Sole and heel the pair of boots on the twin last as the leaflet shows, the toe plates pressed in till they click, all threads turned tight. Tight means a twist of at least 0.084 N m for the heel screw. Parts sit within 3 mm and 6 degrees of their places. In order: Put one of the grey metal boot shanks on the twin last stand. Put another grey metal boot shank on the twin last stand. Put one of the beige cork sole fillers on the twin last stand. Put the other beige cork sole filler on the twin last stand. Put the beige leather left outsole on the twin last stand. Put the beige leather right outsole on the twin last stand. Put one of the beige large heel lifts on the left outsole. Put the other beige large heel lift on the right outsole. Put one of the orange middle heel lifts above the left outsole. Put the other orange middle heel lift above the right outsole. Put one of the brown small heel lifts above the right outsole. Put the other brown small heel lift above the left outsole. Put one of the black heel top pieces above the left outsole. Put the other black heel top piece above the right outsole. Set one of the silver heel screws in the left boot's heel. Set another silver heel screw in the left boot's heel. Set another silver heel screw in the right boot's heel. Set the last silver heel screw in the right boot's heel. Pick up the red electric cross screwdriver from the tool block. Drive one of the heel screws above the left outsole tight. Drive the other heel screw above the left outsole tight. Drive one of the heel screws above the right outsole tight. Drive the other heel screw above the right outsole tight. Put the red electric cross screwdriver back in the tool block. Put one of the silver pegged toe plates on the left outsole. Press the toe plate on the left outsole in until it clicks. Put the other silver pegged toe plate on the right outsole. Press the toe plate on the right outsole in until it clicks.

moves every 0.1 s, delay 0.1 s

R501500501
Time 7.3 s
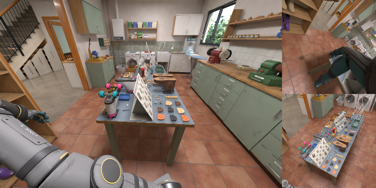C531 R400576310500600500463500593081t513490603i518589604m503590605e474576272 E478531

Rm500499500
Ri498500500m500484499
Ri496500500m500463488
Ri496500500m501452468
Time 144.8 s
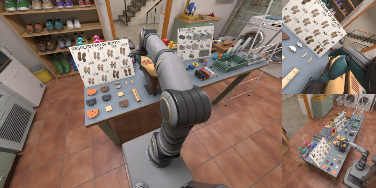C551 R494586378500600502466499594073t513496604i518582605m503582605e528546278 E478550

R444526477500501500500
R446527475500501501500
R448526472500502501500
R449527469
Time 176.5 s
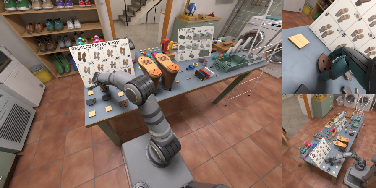C551 R432635375500600502463498593048t513508605i518568605m503569605e503562306 E478550

Rt502528494m501488497
hold
hold
R503489500
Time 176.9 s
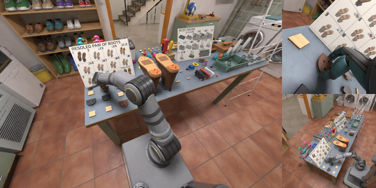C551 R432635375500600502463498593048t513508605i517568605m504568605e503562306 E478550

R508478500
R522466501500500501500
R537462502
R549460502
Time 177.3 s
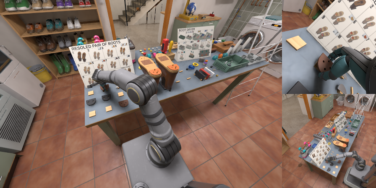C551 R437627376499600502463498593047t513508604i517568605m504568605e509557302 E478550

R554460502
R555460502
R555460502
R555460502
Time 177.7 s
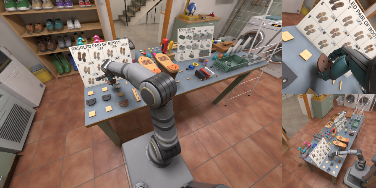C551 R455612376498600502463498593047t513508604i517568605m504568605e520550293 E478550

R555461502
R555461502
R556461503
R556461503
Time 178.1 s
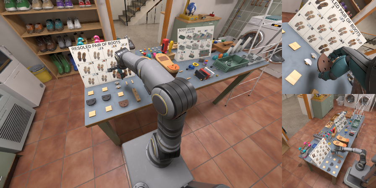C551 R475598377499600502463498593047t513508604i517568605m504568605e526547283 E478550

R555462503
R551466502
R548471502
R551475502
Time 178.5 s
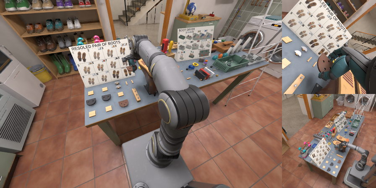C551 R494585378499600502463498593047t513508604i517568605m504568605e528546278 E478550

R556478503
R561481503
R562485503
R562493503
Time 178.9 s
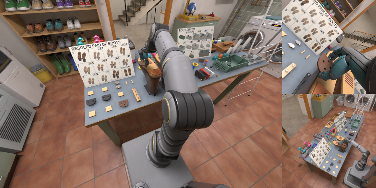C551 R514577378499600502463498593047t513508604i517568605m504568605e529546278 E478550

R563501503
R564507503
R565509502
R562509502500500499500
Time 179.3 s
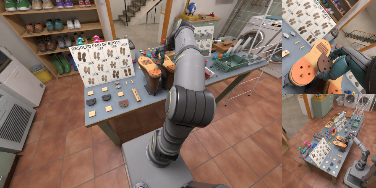C551 R537578379499600502463498593047t513508604i517568605m504568605e532547281 E478550

R557510502
R542510502
R527510502
R512507501
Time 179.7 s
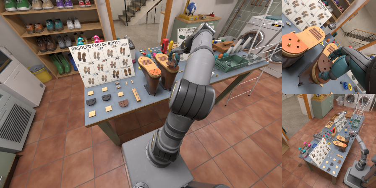C551 R556581380499600502463498593047t513508604i517568605m504568605e535548286 E478550

hold
hold
hold
hold
hold
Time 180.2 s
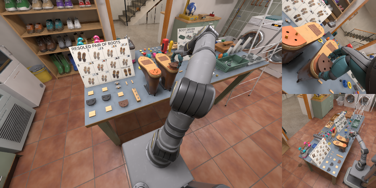C551 R557583380500600502463498593047t513508604i517568605m504568605e536548287 E478550

R499500501
hold
R499500501
R499500501
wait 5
R500501501500499500500
R500502501499498500500
R500504502
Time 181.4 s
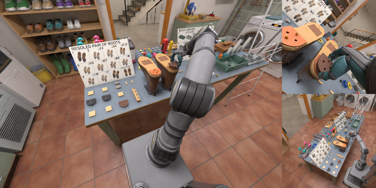C551 R557583380500600502462498593047t513508604i517568605m504568605e536548287 E478550

R500505501499499500500
R500506501
R500506500
R500505501
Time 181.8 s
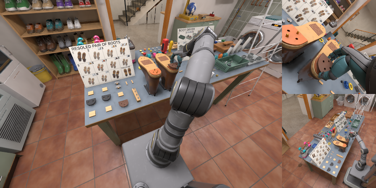C551 R557585380499600501461499592047t513508604i517568605m504568605e536548288 E478550

hold
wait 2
R500501500t500522497i500487498m500492498
Rt500508500i500495500m500497500
Rt500499500i500501500m500501500
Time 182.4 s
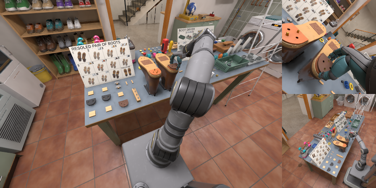C551 R557586380500600501461499592049t513507605i517568605m503568605e536548287 E478550

Rt500499500i500501500m500501500
R500499501t500499500i500502500m500502500
R500497501t500498500i500502500m500502500
R499489501t500495500i500506500m500506500
R495482503t500493500i500509500m500509500
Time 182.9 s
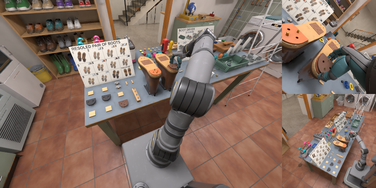C551 R557585380500600501461499592054t513504605i517571605m503571605e536548288 E478550

R481479512t500495500
R465482521
R449488524
R440493521t500501500
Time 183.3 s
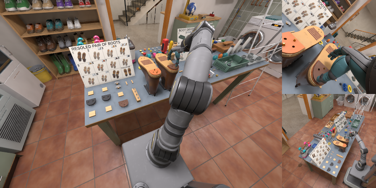C551 R549579385500600501461499592068t513499605i517579606m503579605e535549291 E478550

R434497512
R433500502
R434502490
R437503481
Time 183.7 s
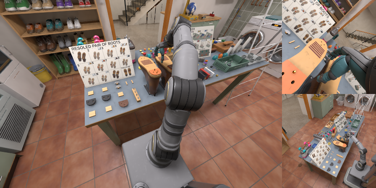C551 R523578388500600500462499592067t513499605i517579605m503579605e531548288 E478550

R442508474
R449515470
R456528468
R462539468500500501500
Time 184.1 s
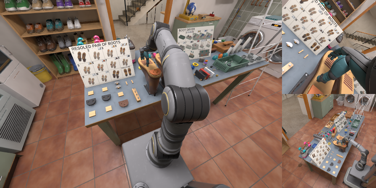C551 R506581379500600501462499592067t513499605i517579605m503579605e529546277 E478550

R466547467
R468549466e497501472
R469549464500500500500
R470548463
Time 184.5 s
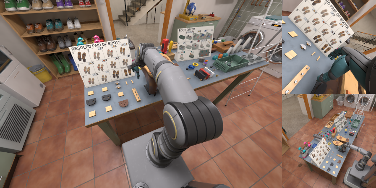C551 R493598367499600501462498592067t513499605i517579605m503579605e528546267 E478550

R471547462
R471546461
R473544460
R474540461
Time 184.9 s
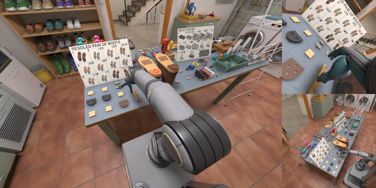C551 R483615353499600502462498592067t513499605i517579605m503579605e527547260 E478550

R480532468
R485523477
R493513487
hold
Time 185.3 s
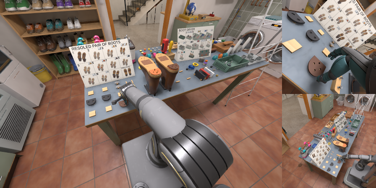C551 R476626342499600502462498592067t513499605i517579605m503579605e526548256 E478550

hold
hold
hold
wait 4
R498510502501501500500
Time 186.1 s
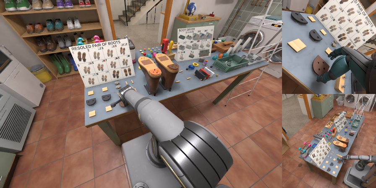C551 R475627341499600501462498592067t513499605i517579605m503579605e526548256 E478550

R496519502
R496523502
R498518501500501500500
R500511501
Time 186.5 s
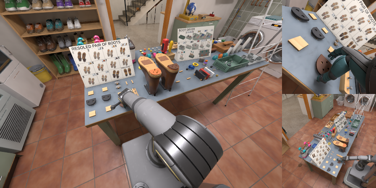C551 R474633341499600502463498593067t513499605i517579605m503579605e523548260 E478550

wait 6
R501500501
hold
hold
hold
